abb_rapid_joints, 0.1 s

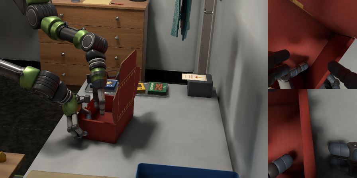R joints 5 -16 91 46 -52 60, 462 -205 806, 51 -14 -85, -17 -98 6, 47, tips 0 -34 130, 12 30 132, -12 30 132. L joints -38 15 74 29 -49 135, 503 -161 885, 9 -10 -99, 33 -94 13, 54, tips 0 31 142, 12 -41 143, -12 -41 143. Torso joints 752. Camera 768 -1385 1486, -11 92 -38, 99 14 3
T_ROB_R: MoveAbsJ [5.0,-16.1,91.3,46.2,-52.0,60.0], vmax, fine, tool0;
T_ROB_R: g_MoveTo 47.0;
T_ROB_R: Set_thumb [0.0,-34.4,130.3];
T_ROB_R: Set_index [11.5,29.6,131.9];
T_ROB_R: Set_middle [-11.5,29.8,132.0];
T_ROB_L: MoveAbsJ [-37.8,15.1,73.8,28.8,-49.0,135.0], vmax, fine, tool0;
T_ROB_L: g_MoveTo 54.4;
T_ROB_L: Set_thumb [0.0,30.8,141.7];
T_ROB_L: Set_index [11.5,-40.7,143.0];
T_ROB_L: Set_middle [-11.5,-40.7,142.5];
Set_torso [752.2];

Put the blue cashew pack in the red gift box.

T_ROB_R: MoveAbsJ [5.7,-16.7,97.5,44.3,-58.1,64.7], vmax, fine, tool0;
T_ROB_R: g_MoveTo 53.5;
T_ROB_R: Set_thumb [0.0,-36.0,132.3];
T_ROB_R: Set_index [11.5,34.0,133.9];
T_ROB_R: Set_middle [-11.5,34.5,133.8];
T_ROB_L: MoveAbsJ [-33.4,11.1,82.9,29.6,-55.9,133.7], vmax, fine, tool0;
T_ROB_L: g_MoveTo 64.5;
T_ROB_L: Set_thumb [0.0,41.3,141.8];
T_ROB_L: Set_index [11.5,-41.3,142.1];
T_ROB_L: Set_middle [-11.5,-41.0,142.6];
